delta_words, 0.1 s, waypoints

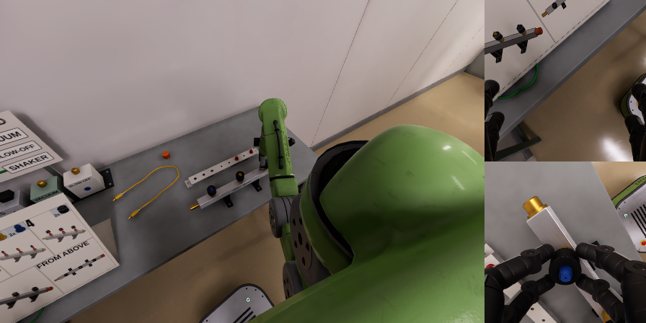R 94 639 494, 0 100 0, -1 0 -100, 20, tips 18 -18 146, 18 18 146, -18 18 147, -18 -19 147. L -534 640 -84, -3 79 61, 97 18 -19, 126, tips 18 74 147, 18 -74 147, -18 -74 147, -18 74 147. Base. Head -37 52. Camera 749, 0 79 62, 100 0 0

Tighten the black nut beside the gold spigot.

R right 0 ccw 11 close 1t500500500i500500500m500499500r500500500 L right 0 B500501500 E502500
